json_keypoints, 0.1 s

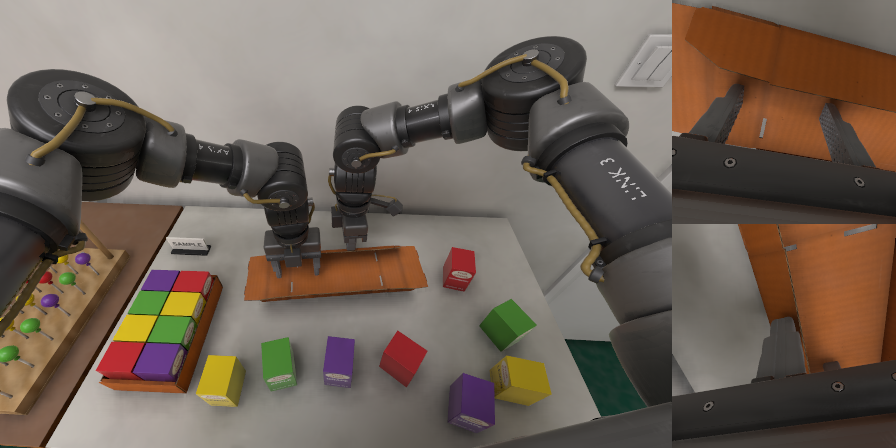R 552 -126 41, 0 0 -100, -100 9 0, 0. L 520 5 14, 1 0 -100, -9 -100 0, 75. Base. Head -10 47. Camera 124 -14 583, 67 -12 -73, -18 -98 0
{"right": {"points": [551.7, -125.7, 161.2, 562.1, -126.7, 41.2, 542.2, -124.9, 41.2]}, "left": {"points": [519.1, 4.8, 133.7, 515.5, -42.5, 13.7, 523.9, 52.0, 13.7]}, "base": [0.0, 0.0, 0.000], "head": [-0.177, 0.822]}

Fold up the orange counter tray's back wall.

{"right": {"points": [542.7, -124.9, 143.0, 552.4, -125.9, 23.0, 532.2, -124.1, 23.1]}, "left": {"points": [520.9, 5.5, 121.8, 517.2, -41.9, 1.8, 525.1, 52.8, 1.8]}, "base": [-0.1, 0.0, 0.000]}
